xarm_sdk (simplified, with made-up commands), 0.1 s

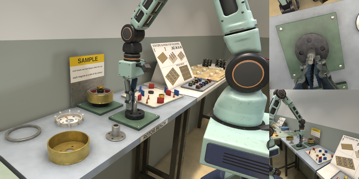R 413 -52 54, 0 0 -100, 12 99 0, 5. Base. Camera 61 640 358, 42 -86 -29, -89 -45 4
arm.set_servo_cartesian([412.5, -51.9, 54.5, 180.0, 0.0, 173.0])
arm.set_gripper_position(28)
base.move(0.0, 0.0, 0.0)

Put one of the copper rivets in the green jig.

arm.set_servo_cartesian([412.6, -51.9, 54.6, 180.0, 0.0, 173.0])
arm.set_gripper_position(101)
base.move(0.0, -0.1, 0.0)
